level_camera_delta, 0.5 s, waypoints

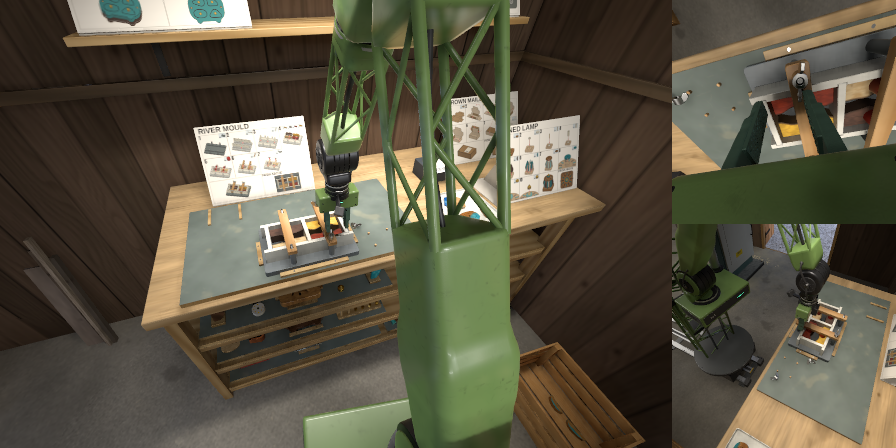R 3 571 614, 0 100 -1, -95 0 -32, 47. Base. Camera 1534, 0 67 74, 100 0 0

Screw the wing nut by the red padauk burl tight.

R528501464500500500499 B500500500
